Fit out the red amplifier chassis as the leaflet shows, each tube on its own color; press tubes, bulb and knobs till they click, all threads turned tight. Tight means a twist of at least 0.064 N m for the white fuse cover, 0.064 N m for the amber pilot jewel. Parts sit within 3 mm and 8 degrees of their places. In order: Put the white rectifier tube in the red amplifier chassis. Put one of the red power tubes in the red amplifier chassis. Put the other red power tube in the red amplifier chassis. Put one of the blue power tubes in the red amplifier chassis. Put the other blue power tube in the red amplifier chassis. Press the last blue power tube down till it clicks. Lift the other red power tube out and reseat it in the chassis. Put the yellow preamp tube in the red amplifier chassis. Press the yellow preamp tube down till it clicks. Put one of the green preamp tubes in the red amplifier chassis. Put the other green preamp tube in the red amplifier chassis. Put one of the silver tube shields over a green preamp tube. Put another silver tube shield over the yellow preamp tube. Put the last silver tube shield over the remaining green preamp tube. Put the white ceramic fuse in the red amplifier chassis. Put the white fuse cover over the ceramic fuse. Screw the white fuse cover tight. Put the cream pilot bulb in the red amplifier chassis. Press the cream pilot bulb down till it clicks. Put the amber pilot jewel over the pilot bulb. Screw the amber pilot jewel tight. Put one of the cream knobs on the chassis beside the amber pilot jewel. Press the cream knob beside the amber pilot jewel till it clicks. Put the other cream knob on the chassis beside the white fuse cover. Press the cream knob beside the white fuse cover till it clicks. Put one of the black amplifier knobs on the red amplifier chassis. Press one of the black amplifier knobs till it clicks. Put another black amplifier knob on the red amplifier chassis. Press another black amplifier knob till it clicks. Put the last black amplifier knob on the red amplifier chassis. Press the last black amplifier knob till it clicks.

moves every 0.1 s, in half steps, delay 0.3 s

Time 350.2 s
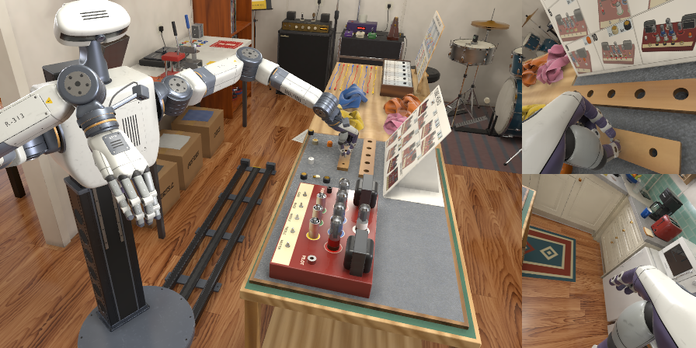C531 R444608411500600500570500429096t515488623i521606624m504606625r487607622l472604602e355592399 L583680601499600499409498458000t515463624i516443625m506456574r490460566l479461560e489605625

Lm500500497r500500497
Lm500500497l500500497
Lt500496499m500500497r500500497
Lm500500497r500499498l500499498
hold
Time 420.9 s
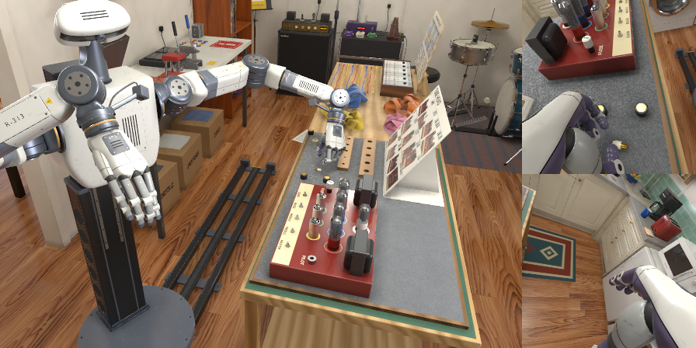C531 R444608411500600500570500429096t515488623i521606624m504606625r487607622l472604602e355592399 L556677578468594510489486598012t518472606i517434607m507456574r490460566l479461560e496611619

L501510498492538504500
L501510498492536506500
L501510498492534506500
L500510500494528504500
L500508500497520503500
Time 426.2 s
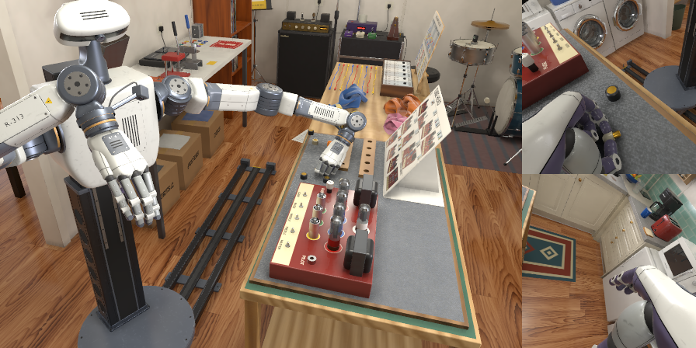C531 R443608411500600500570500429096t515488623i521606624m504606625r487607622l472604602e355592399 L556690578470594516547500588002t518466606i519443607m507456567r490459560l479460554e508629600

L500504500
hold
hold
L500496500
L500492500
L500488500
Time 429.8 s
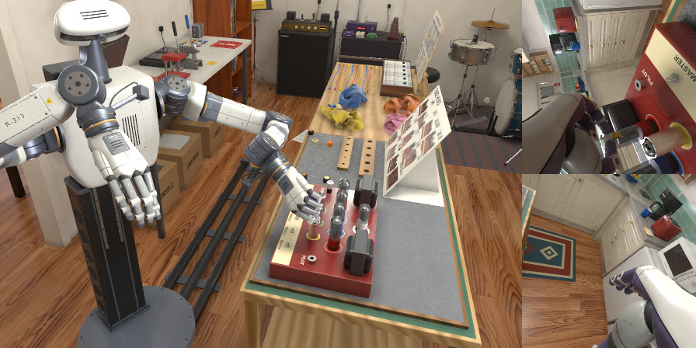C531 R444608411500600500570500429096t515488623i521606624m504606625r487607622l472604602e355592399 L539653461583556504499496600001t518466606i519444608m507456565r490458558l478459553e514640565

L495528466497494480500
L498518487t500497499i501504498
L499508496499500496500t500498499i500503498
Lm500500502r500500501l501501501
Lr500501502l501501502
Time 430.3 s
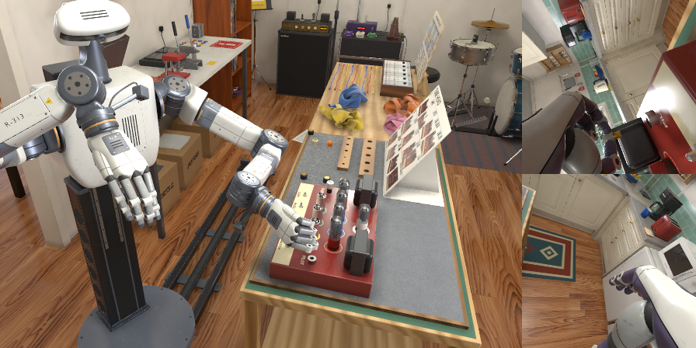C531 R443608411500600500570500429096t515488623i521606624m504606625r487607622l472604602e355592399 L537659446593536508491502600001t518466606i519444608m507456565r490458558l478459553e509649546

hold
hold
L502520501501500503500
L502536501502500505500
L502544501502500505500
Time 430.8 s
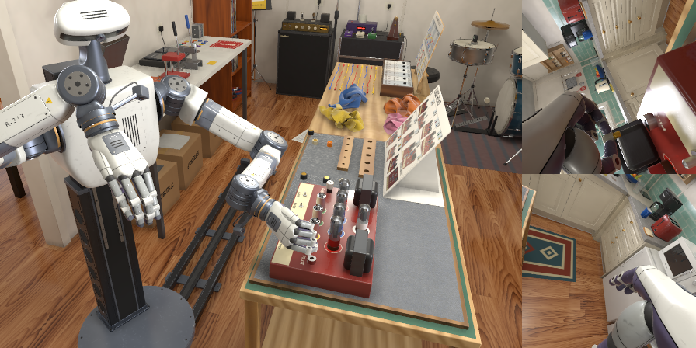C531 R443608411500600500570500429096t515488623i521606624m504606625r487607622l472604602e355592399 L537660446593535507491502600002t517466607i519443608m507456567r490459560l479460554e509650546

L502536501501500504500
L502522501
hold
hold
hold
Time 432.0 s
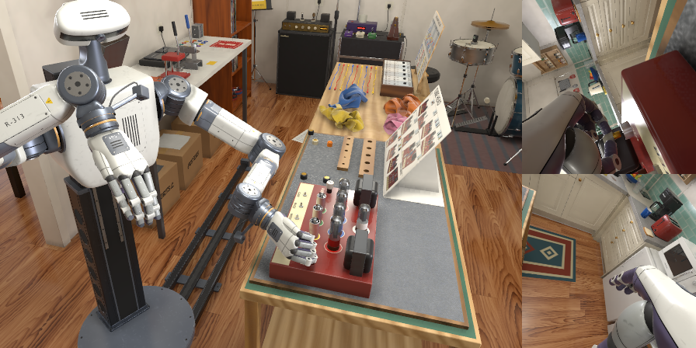C531 R443608411500600500570500429096t515488623i521606624m504606625r487607622l472604602e355592399 L538668446592539508491500600002t517466607i519443608m507456567r490459560l479460554e507653547

L500504500
L500504500
L500504500
hold
L500502500
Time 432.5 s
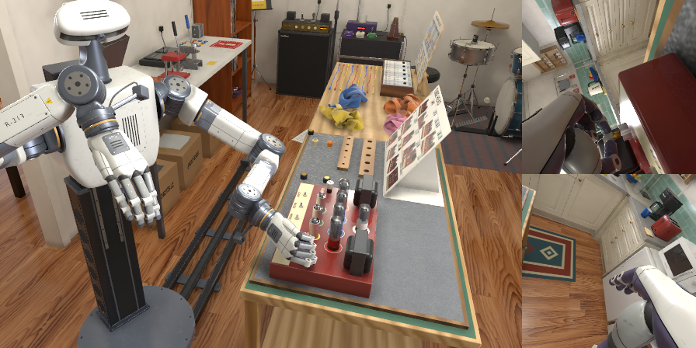C531 R443608411500600500570500429096t515488623i521606624m504606625r487607622l472604602e355592399 L537669446592539508491500600002t517466607i519443608m507456567r490459560l479460554e507653547

L500502500
L500504500
L500506500
L500508500
L500510500
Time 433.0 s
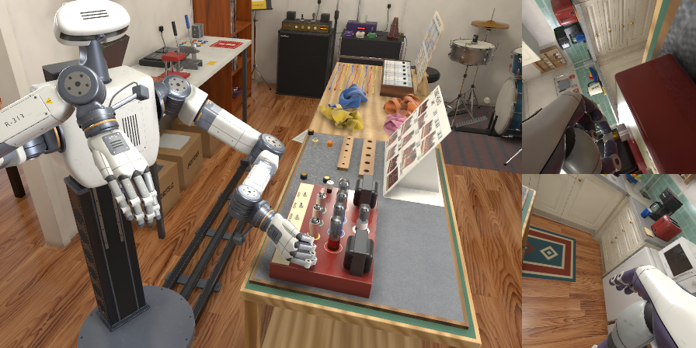C531 R443608411500600500570500429096t515488623i521606624m504606625r487607622l472604602e355592399 L537670446592539508491500600002t517466607i519443608m507456567r490459560l479460554e507653547

L500510500
L502498501
hold
hold
hold
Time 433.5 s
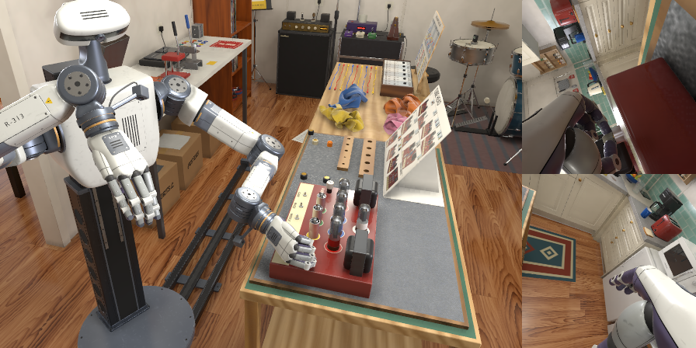C531 R443608411500600500570500429096t515488623i521606624m504606625r487607622l472604602e355592399 L537672446592539508491500600002t517466606i519444607m507456567r490459560l479460554e506654547

hold
hold
Lt500499499i500502499m500500501
Lt500499500i500501500m500500501
Lt500502500i500498500m500500499
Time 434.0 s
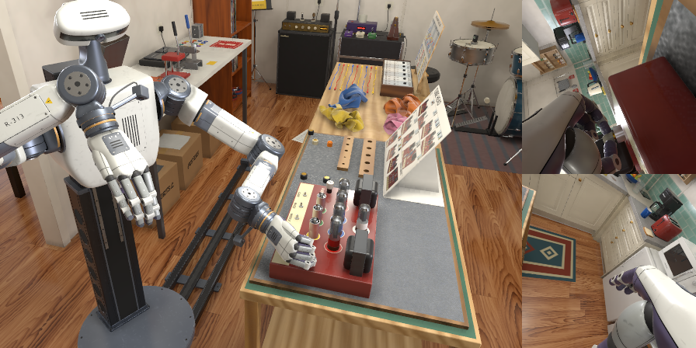C531 R443608411500600500570500429096t515488623i521606624m504606625r487607622l472604602e355592399 L537671446592539508491500600002t517466606i519444607m507456567r490459560l479460554e506654547

Lt500504501i500496500m500500499
Lt500505500i499495500
Li499495500m500500501r500500501
Lt500500499m500500504r500500502l500500502
Lt500499500m500500505r500502503l500501504
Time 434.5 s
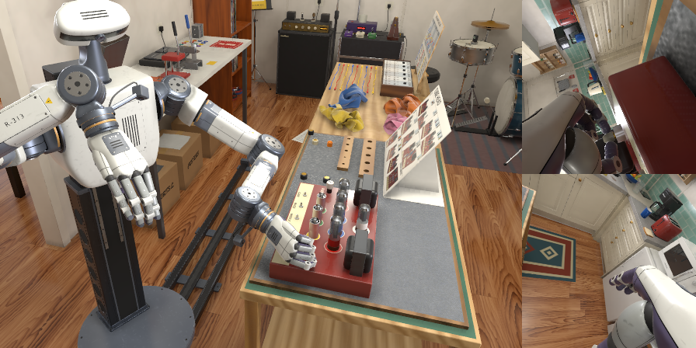C531 R444608411500600500570500429096t515488623i521606624m504606625r487607622l472604602e355592399 L537671446592539508491500600008t517470607i518439608m507456567r490459560l479460554e507654547

Lm499500505r500502503l500501504
Lr500500502
L498500499r500500502
Lm500500501
L498492499m500500501r500500502l500500501
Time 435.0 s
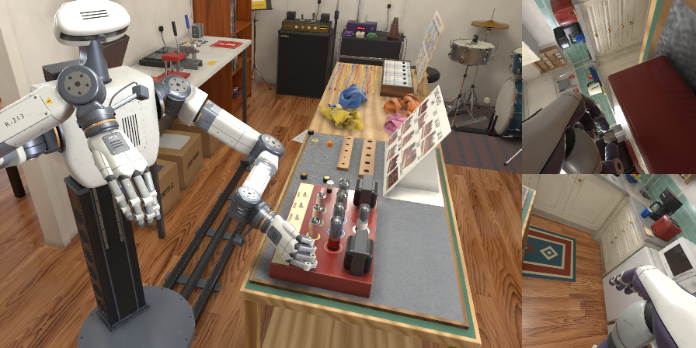C531 R443608411500600500570500429096t515488623i521606624m504606625r487607622l472604602e355592399 L537671446592539508491500600009t518471607i518436608m506456572r490461564l479461558e507654547

L500472500m500500501
L500458500502502507500
L502462501505508517500
L501472503508514526500
L501480503508518531500
L499484502508518532500
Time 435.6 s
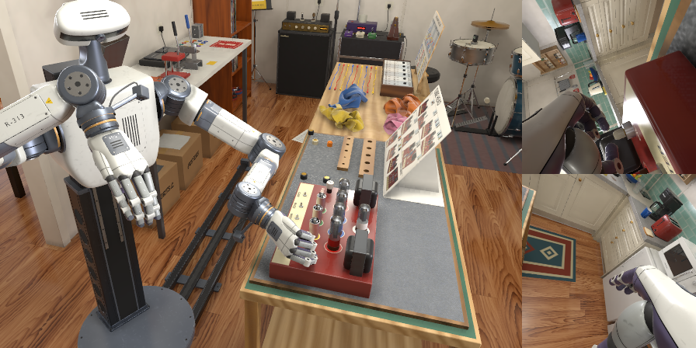C531 R444608411500600500570500429096t515488623i521606624m504606625r487607622l472604602e355592399 L537667446591540508492499600009t518471607i518436608m506457574r490460566l478461560e507652546

L502488501508516532500
L502490501509516533500
L502492501509518535500
L502494501507518534500
L502496501508516532500
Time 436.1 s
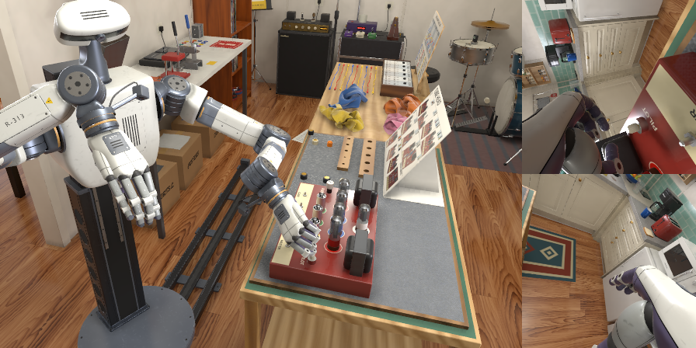C531 R444608411500600500570500429096t515488623i521606624m504606625r487607622l472604602e355592399 L537663446579561500507492599009t518471607i518436608m506457574r490460566l478461560e511645549

L502498501509516533500
L501498498509518533500
L501500498507518534500
L503502499508518532500
L504506501509516533500
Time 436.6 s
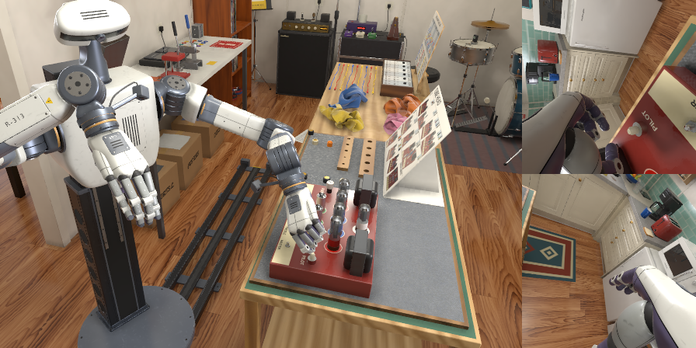C531 R443608411500600500570500429096t515488623i521606624m504606625r487607622l472604602e355592399 L536662446555583495526489596009t518471607i518436608m506457574r490460566l478461560e514639549

L503506499509516533500
L503508499508516532500
L503510499508518532500
L503514499508516531500
L503516499509516529500
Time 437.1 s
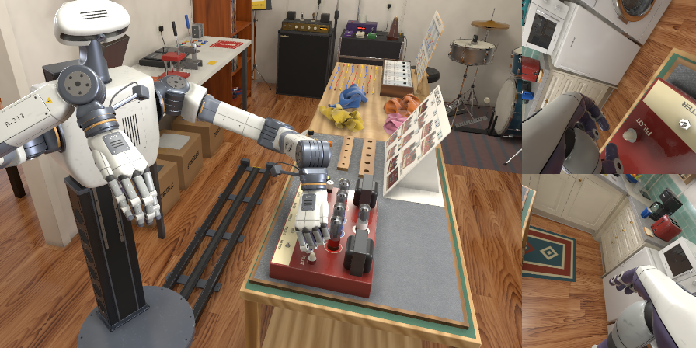C531 R444608411500600500570500429096t515488623i521606624m504606625r487607622l472604602e355592399 L536663446531595495541491591009t518471607i518436608m506457574r490460566l478461560e514637544

L503518499506512524500
L503516499506510519500
L501512498504506512500
L500506500
hold
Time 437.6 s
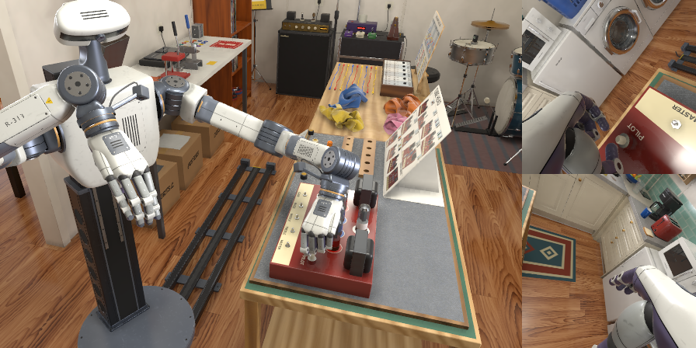C531 R444608411500600500570500429096t515488623i521606624m504606625r487607622l472604602e355592399 L535667446506600498555498584009t518471607i518436608m506457574r490460566l478461560e511635534

L499502502500500500500
hold
hold
hold
Lt500495500i501505500
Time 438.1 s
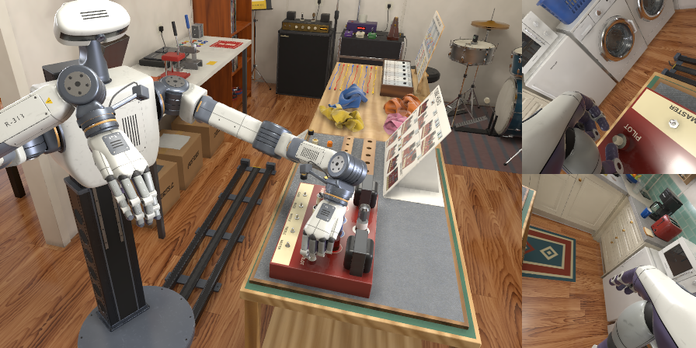C531 R443608411500600500570500429096t515488623i521606624m504606625r487607622l472604602e355592399 L535668446500600500557500582009t518471607i518436608m506457574r490460566l478461560e511634531

hold
Li500505500
Lt500498500i500505500
Li500505500
Lt500498500i501505500
Lt500497500i501505500
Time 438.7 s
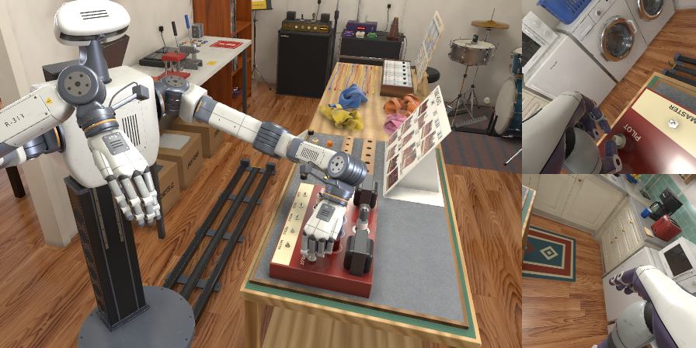C531 R443608411500600500570500429096t515488623i521606624m504606625r487607622l472604602e355592399 L535669446500600500557500582002t518466607i518441608m506457574r490460566l478461560e511634531

Lt500497500
Lt500497499i500503499
Lt500496499
Lt500496500
Lt500496500i500501500
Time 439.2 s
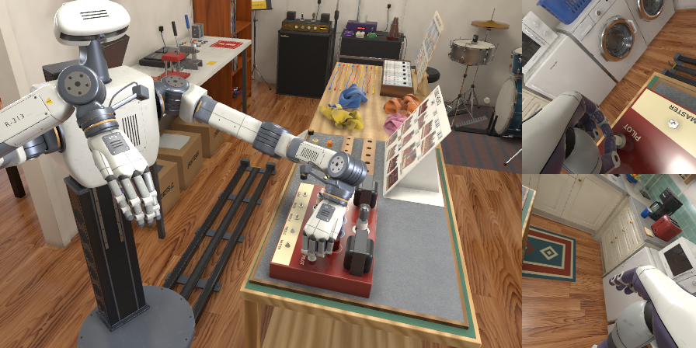C531 R443608411500600500570500429096t515488623i521606624m504606625r487607622l472604602e355592399 L535669446500600500557500582000t518462607i519448608m506456574r490460566l478461560e511634531

L500504500t500499499i500503499r500499499l500500499
L498508499t501498498i501504498m500500497r500500498l501500497
L498512499r500500497
L501512498m500500497r500500497l501500497
L501512498t500498499m500500497l500499498
L500514500t500497498r499499498
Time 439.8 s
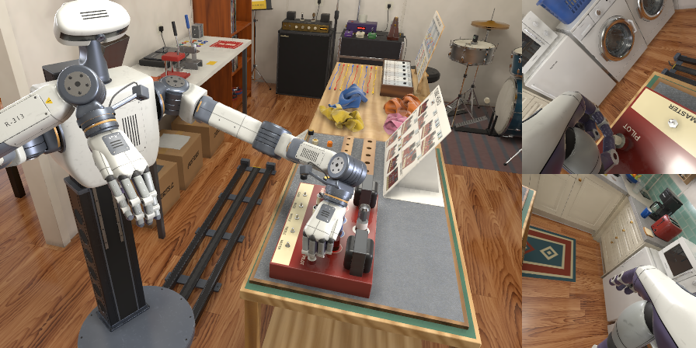C531 R443608411500600500570500429096t515488623i521606624m504606625r487607622l472604602e355592399 L535670446500600500557500582000t518460607i519449608m506456572r490460565l479461558e510635531

L502518501t501493496i501507496l500499499
L502522501t502489494i502510494m500500497r500499498l500499498
L502526501r500499497
L502530501m500500497l500499498
L504532501t502489495m500500497r500499497l500499498
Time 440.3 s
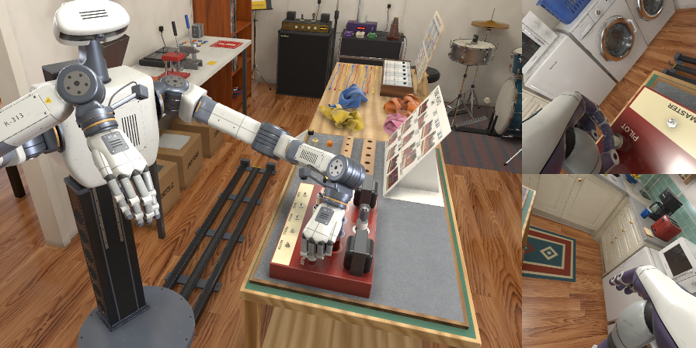C531 R443608411500600500570500429096t515488623i521606624m504606625r487607622l472604602e355592399 L535671445500600499557500582000t518460605i520450607m506456569r490459561l479460555e510635531

L503504497500500500500m500499498l500499498
L504504499502500501500m500499498r500499498
Ll500500499
L502506501
hold
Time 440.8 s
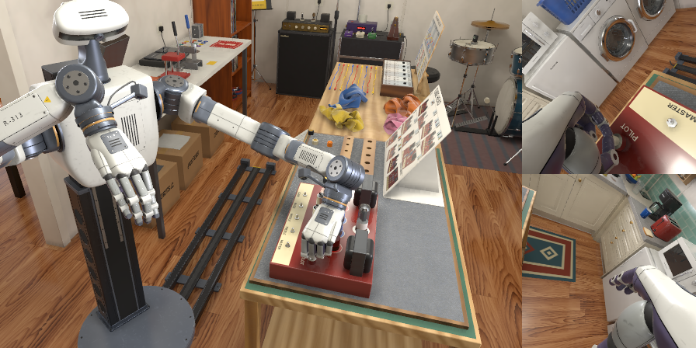C531 R443608412500600500570500429096t515488623i521606624m504606625r487607622l472604602e355592399 L535671445500600499557501582000t517460605i520450606m506456564r490458557l478458552e510636531

hold
L502486505502496501500
L504464508502490501500t501493496i501505496m500500501r500500501l500501501
L505448517500480500500t500506500i499491500m500502504r500500503l500500503
L504448529498470499500t499517501i497479501m500502507r500502508l501502506
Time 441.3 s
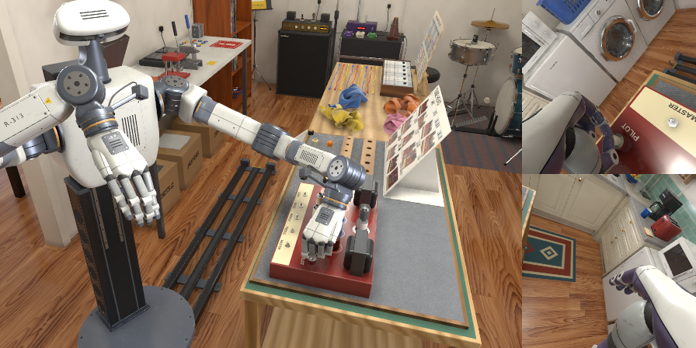C531 R443608411500600500570500429096t515488623i521606624m504606625r487607622l472604602e355592399 L535671445500600499557500582000t517460606i519450607m506455563r490457556l478458551e510636531

L506454543500464500500t499519502i497478501m500501506l501501504
L510458550500462500500m500500506r500501505
L512466555500460500500t500507500i499494500m500499505l500500502
L511470557499460502500r500500502
L512474562499462502500
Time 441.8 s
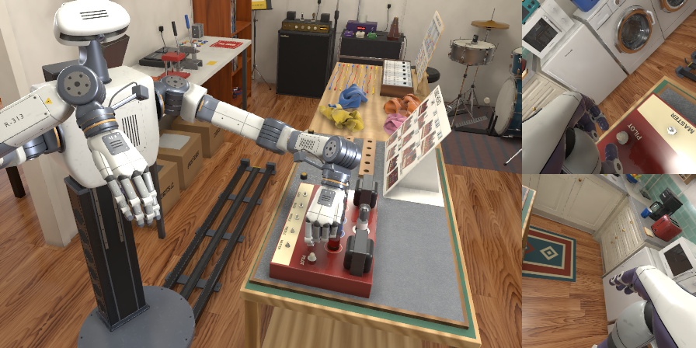C531 R443608411500600500570500429096t515488623i521606624m504606625r487607622l472604602e355592399 L536659452500600500537500593018t516476607i517429608m506457570r490459564l478460556e514635544

L513474566500462500500l500500501e506490579
L514476569500460500500
L513478570500460500500
L515482571500460500500l501501501
L514482573502462501500
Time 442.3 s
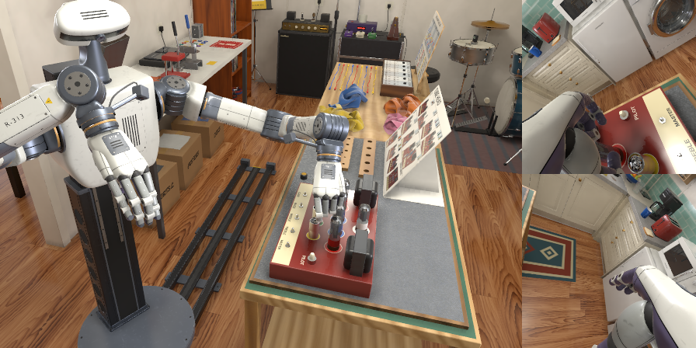C531 R443608411500600500570500429096t515488623i521606624m504606625r487607622l472604602e355592399 L539653466500600500507500600025t517481607i516425608m506456574r490459566l478460558e516635560

L514482573502462501500
L514484573502460501500
L516486574500460500500
L516488576500462500500
L515488577500462500500
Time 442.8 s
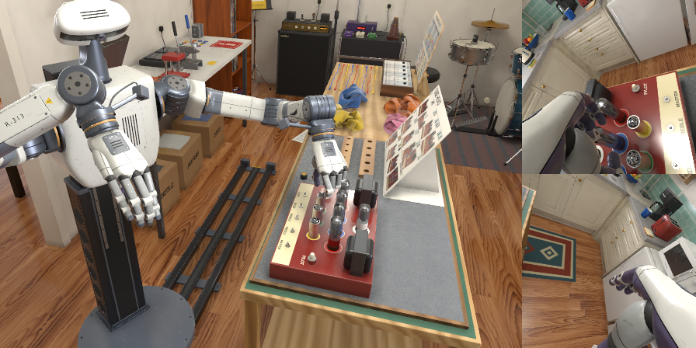C531 R444608411500600500570500429096t515488623i521606624m504606625r487607622l472604602e355592399 L543647486500600500469500595025t517481607i516425608m506456574r490459566l479461560e514630583

L514488579500460500500
L515488577500462500500
L517488578501462503500
L516492580501460503500
L516492580500460500500
